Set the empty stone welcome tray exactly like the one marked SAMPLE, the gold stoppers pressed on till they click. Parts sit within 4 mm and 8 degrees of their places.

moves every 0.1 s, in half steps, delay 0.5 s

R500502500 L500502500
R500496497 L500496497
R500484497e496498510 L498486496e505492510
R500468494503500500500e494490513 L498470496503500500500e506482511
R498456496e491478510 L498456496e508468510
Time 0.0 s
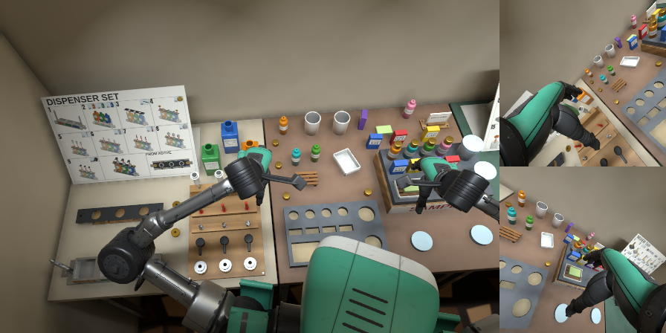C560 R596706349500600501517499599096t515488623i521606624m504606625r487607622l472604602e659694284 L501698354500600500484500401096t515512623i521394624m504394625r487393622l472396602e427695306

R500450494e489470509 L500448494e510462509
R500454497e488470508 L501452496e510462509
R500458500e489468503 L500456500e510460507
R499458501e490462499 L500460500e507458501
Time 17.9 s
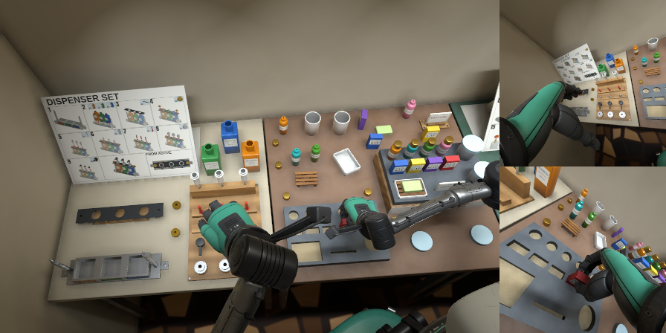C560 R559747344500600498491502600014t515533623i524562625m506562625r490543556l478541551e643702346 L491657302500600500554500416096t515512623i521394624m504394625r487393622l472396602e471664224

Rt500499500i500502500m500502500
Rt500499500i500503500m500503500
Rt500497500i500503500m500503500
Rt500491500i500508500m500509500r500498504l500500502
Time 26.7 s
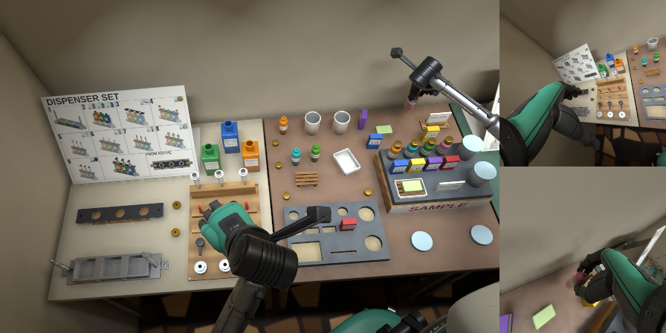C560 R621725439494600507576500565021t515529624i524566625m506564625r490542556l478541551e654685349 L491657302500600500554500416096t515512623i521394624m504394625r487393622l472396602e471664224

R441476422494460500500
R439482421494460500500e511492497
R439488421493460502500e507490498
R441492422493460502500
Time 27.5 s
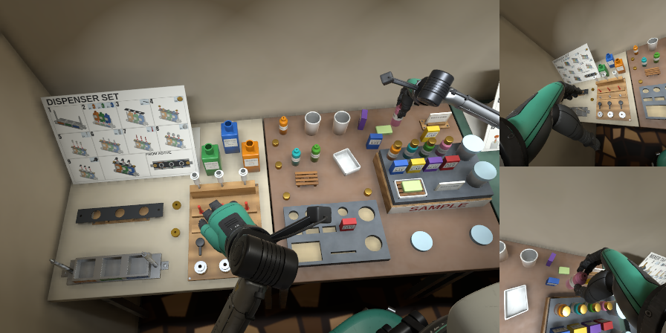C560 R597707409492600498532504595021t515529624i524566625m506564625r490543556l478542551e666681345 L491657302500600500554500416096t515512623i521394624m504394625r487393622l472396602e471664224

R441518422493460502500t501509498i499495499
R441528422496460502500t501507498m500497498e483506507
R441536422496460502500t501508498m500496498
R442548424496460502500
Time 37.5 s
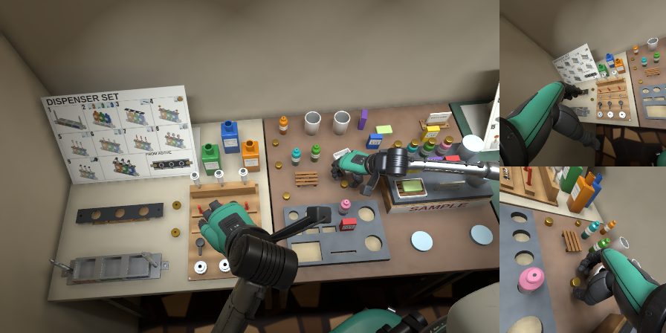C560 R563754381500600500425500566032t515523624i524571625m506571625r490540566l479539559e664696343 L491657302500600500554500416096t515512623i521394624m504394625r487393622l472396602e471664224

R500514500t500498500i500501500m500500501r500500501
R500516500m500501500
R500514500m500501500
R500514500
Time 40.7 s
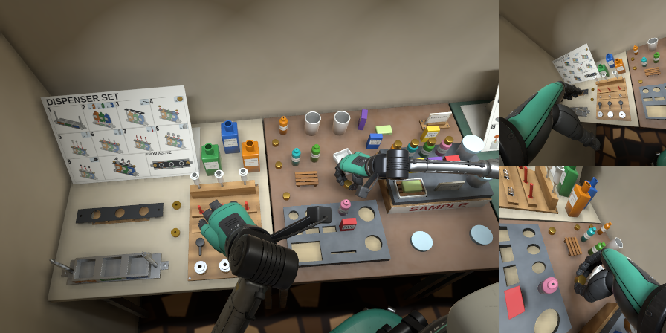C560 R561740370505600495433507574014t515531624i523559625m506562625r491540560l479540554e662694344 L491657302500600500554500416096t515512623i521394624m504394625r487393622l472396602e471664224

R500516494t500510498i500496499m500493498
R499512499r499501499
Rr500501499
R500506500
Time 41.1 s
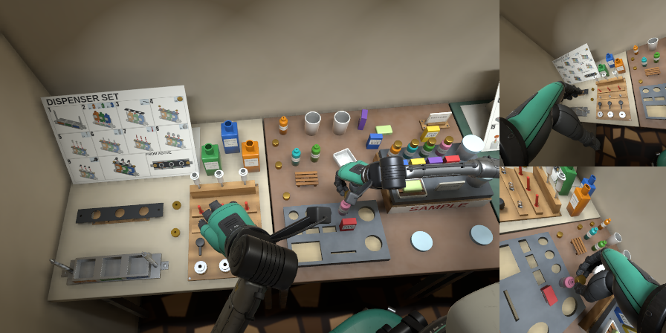C560 R558733358509599487444516581014t516532624i523559625m506562625r491541558l479541552e654692347 L491658302500600500554500416096t515512623i521394624m504394625r487393622l472396602e471664224

Rt499509497i499497499m500494497r500501499
Rt499507498i499498499m500495498
Rt499506498i499499499m500496498r500501500
Rt500506498r500500501l500500501
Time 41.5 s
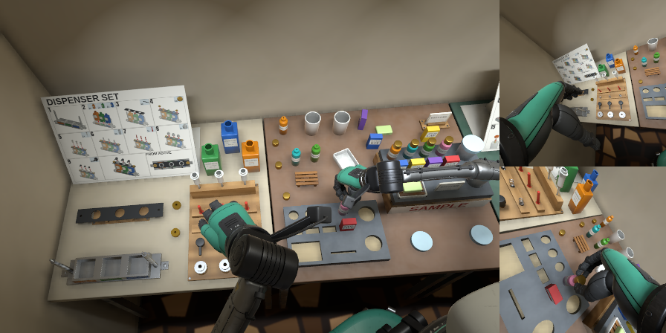C560 R558735357510599486445517582014t515531624i524559625m506562626r490542557l478542551e653694347 L491657302500600500554500416096t515512623i521394624m504394625r487393622l472396602e471664224

Rt500507498m500495498
Rt501510497i500497499m499494497
Rt501511497i500496499m499493497r500500499
R500496500501500499500l500500499
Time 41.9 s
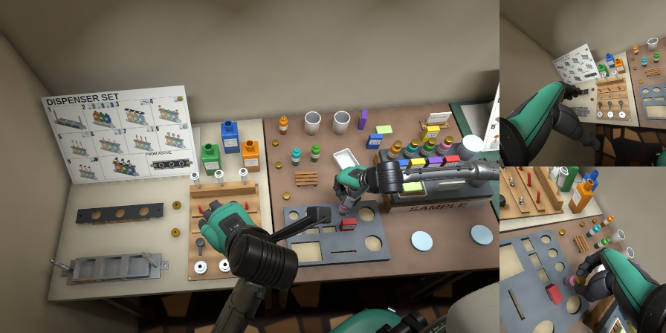C560 R558735357510599486445517582015t515530624i524559625m507562626r490543556l478542551e653694347 L491657302500600500554500416096t515512623i521394624m504394625r487393622l472396602e471664224

R500486500i499496499
R497480500507500495500t500511497
R494482500512498492500
R493494499514498488500
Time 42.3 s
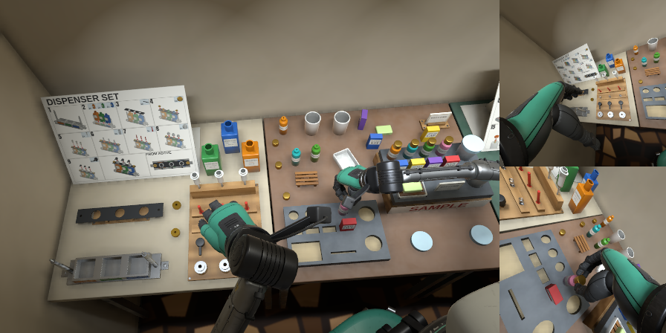C560 R558735357510599486445517582015t515531624i524559625m506562625r490543557l478542552e653694347 L491657302500600500554500416096t515512623i521394624m504394625r487393622l472396602e471664224

R496508499511498491500
R497516500
R500514500
R500508500
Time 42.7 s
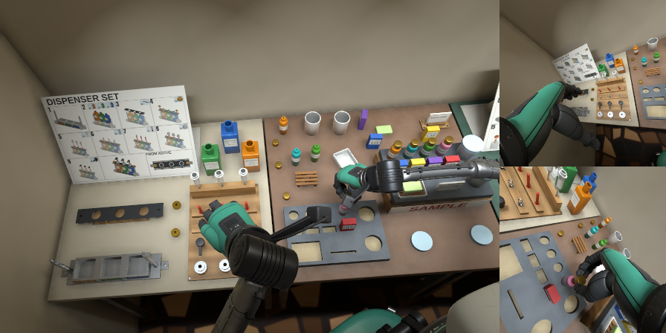C560 R558732357512599489445516582014t515531624i523559625m506562625r490543556l478542551e652693348 L491657302500600500554500416096t515512623i521394624m504394625r487393622l472396602e471664224

R501506499
hold
hold
hold
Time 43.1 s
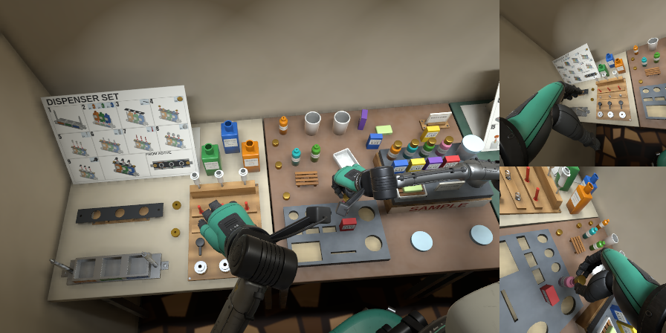C560 R557733357517598495445513583014t515531624i523559625m506562625r490543556l478542551e648693348 L491658302500600500554500416096t515512623i521394624m504394625r487393622l472396602e471664224

hold
R500504500
R500510500499500501500
R500514500
R500514500
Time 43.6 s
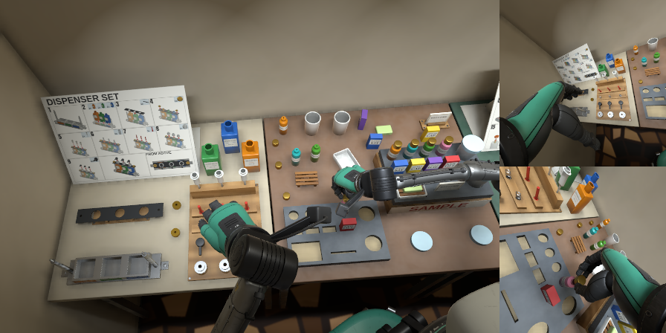C560 R557734357517598495445513583014t515531624i523559625m506562625r490543556l478542551e648693348 L491657302500600500554500416096t515512623i521394624m504394625r487393622l472396602e471664224

R500512500
R501510499499500501500
R503506497
R503504494
R503502494
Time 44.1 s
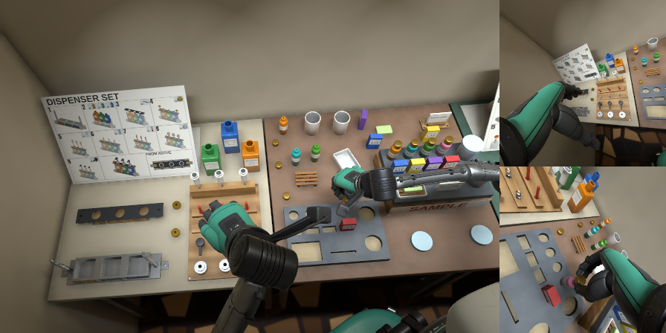C560 R557735357517598495445514582014t515531624i523559625m506562625r490543556l478542551e648694348 L491657302500600500554500416096t515512623i521394624m504394625r487393622l472396602e471664224

R503504497503500500500
R503504497506500503500
R503506497510500507500
R503506497513502509500
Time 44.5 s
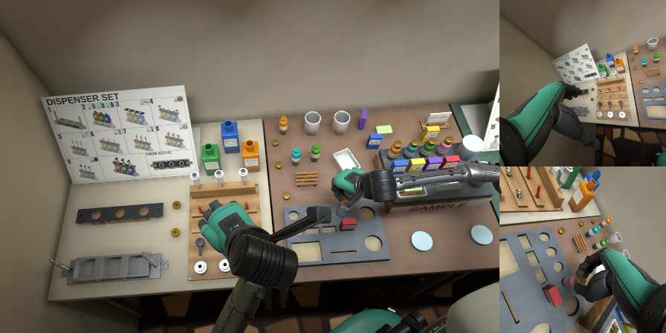C560 R558737357516599494445514582014t515531624i523559625m506562625r490543556l478542551e649694348 L491657302500600500554500416096t515512623i521394624m504394625r487393622l472396602e471664224

R503508497513500509500
R500506497512500511500t500512497
R501506499509500508500t500511497
R501504499509500505500
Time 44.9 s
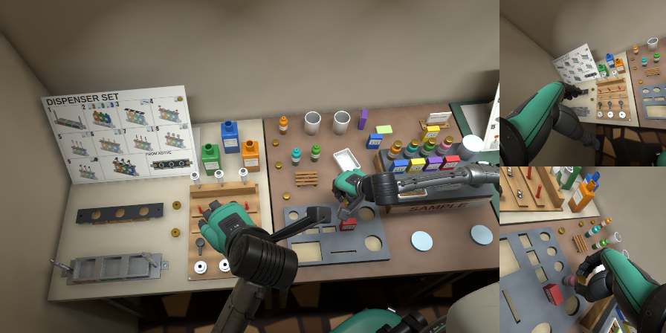C560 R558737356515599497445511583014t515531624i523559625m506562625r490543556l478542551e649695348 L491657302500600500554500416096t515512623i521394624m504394625r487393622l472396602e471664224

R500504500506500503500
hold
hold
hold
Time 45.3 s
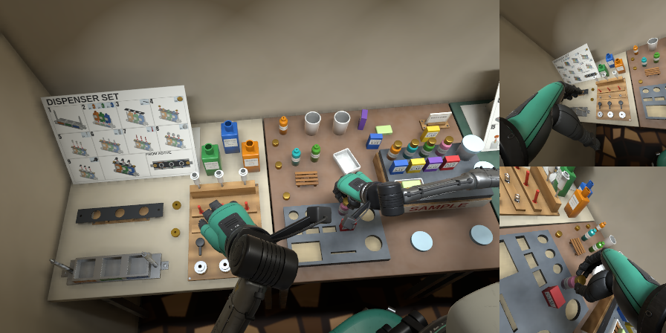C560 R558738356508600506445500583014t515531624i523559625m506562625r490543556l478542551e652696347 L491657302500600500554500416096t515512623i521394624m504394625r487393622l472396602e471664224

Rt500506499i500498500m500497499
Rt501500500i500499500m500499500
Rt500499500i500501500m500501500
Rt500499500i500502500m500502500
Rt500498500i500503500m500503500
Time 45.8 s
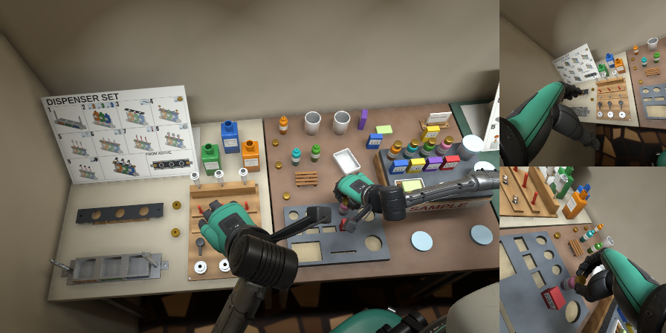C560 R558738356507599509445496583014t515531624i523559625m506562625r490543556l478542551e653696346 L491657302500600500554500416096t515512623i521394624m504394625r487393622l472396602e471664224

Rt500498500i500503500m500503500
Rt500492500i500510500m500508500r500500503l501499503
Rt500487500i500515500m500513500r500499504
Rt500483500i500519500m500517500r500498507l501498506
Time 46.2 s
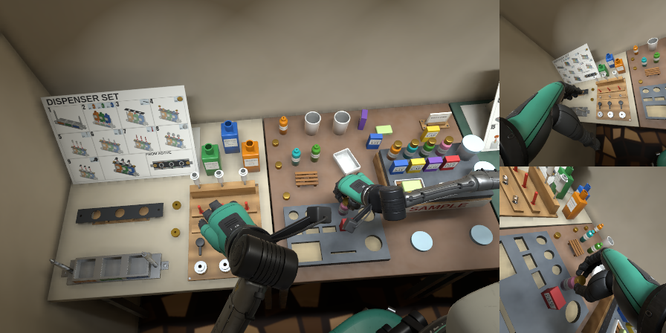C560 R558738356507599509445496583017t515529624i524559625m506562626r490543556l478542551e653696346 L491657302500600500554500416096t515512623i521394624m504394625r487393622l472396602e471664224

Rt500484500i500517500m500516500
Rr500500504l500500503
Rr500500502l500500502
Rr500500502l500500502
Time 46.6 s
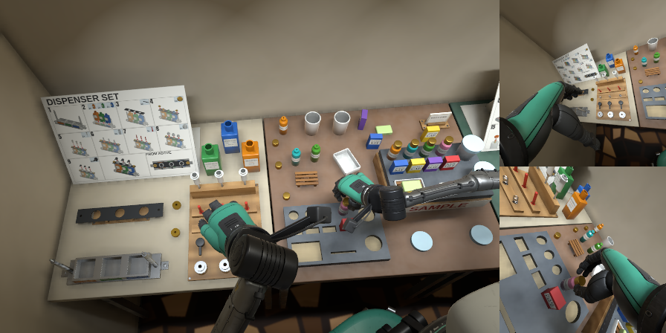C560 R558738356507599509445496583024t515526624i524564625m506567626r490543556l478541551e653696346 L491657302500600500554500416096t515512623i521394624m504394625r487393622l472396602e471664224

hold
Rr500500502
hold
R501496499
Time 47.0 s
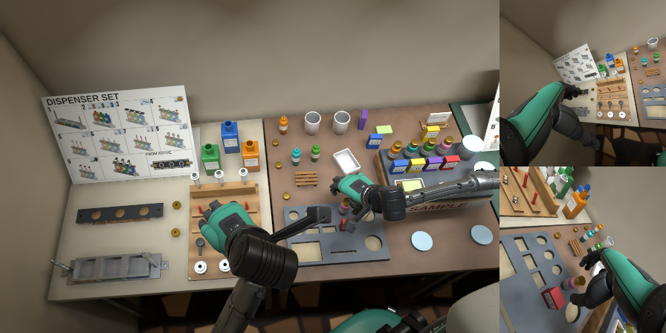C560 R558738356507599509445496583063t515508625i524586625m506586626r490541563l479539557e653696346 L491657302500600500554500416096t515512623i521394624m504394625r487393622l472396602e471664224

R501488501
R502472510501502501500
R504456528500506500500e500472508
R506448554499510501500
R509452583497516503500
R510464603497520503500
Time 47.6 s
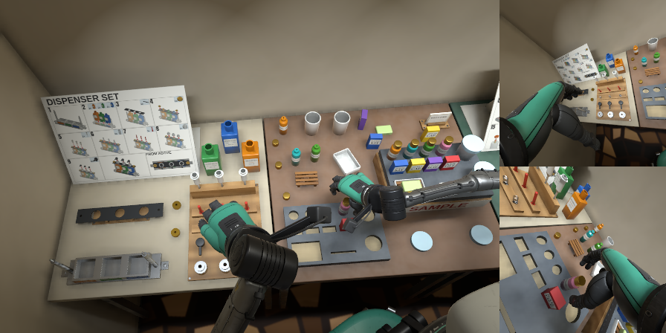C560 R558738356507599509445496583066t515506624i524587625m506587626r490541566l478539559e653696346 L491657302500600500554500416096t515512623i521394624m504394625r487393622l472396602e471664224

R512474613497520503500
R510484614499522504500
R512490615499522504500
R512496618499522504500e479486508
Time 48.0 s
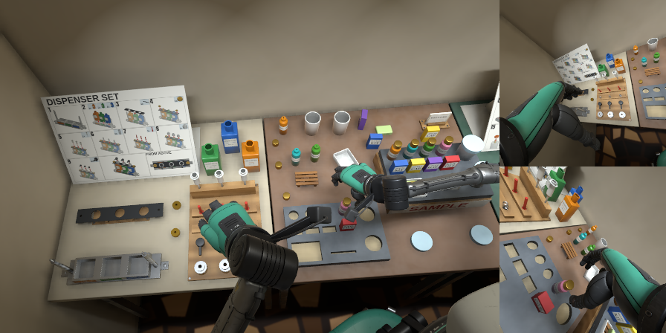C560 R559730361506599508448496585066t515506624i524587625m506587626r490541566l478539559e654692347 L491657302500600500554500416096t515512623i521394624m504394625r487393622l472396602e471664224

R511504617499522504500e471486509
R512510615499522504500
R512516615499522504500
R513526614500522503500
